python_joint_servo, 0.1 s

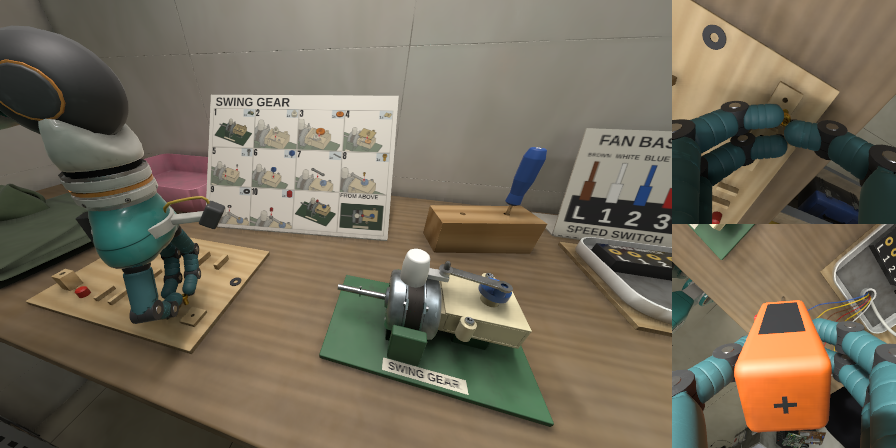R joints 84 100 -54 125 -69 94 -84, 341 -334 318, 2 1 -100, 67 -75 1, 36, tips 0 -26 145, 12 26 146, -12 27 146. L joints 62 66 -68 120 -109 79 -94, 373 230 48, 1 0 -100, -95 -32 -1, 0, tips 0 9 130, 12 -9 131, -12 -5 130. Torso joints 474. Base. Head 5 32. Camera 197 8 287, 84 8 -53, 9 -100 0
right.servo_j([1.472, 1.752, -0.941, 2.181, -1.198, 1.642, -1.459])
right.gripper.move(0.036)
right.move_thumb(0.000, -0.026, 0.145)
right.move_index(0.012, 0.026, 0.146)
right.move_middle(-0.012, 0.027, 0.146)
left.servo_j([1.073, 1.160, -1.181, 2.087, -1.903, 1.378, -1.645])
left.gripper.move(0.000)
left.move_thumb(0.000, 0.009, 0.130)
left.move_index(0.012, -0.009, 0.131)
left.move_middle(-0.012, -0.005, 0.130)
torso.move(0.474)
base.move(0.000, 0.000, 0.000)
head.move(0.094, 0.560)

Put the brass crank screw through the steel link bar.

right.servo_j([1.472, 1.751, -0.941, 2.178, -1.197, 1.644, -1.461])
right.gripper.move(0.021)
right.move_thumb(0.000, 0.002, 0.134)
right.move_index(0.012, 0.001, 0.137)
right.move_middle(-0.012, 0.001, 0.137)
left.servo_j([1.161, 1.144, -1.149, 2.130, -1.816, 1.459, -1.674])
left.move_thumb(0.000, 0.007, 0.129)
left.move_index(0.012, -0.005, 0.130)
head.move(0.092, 0.559)
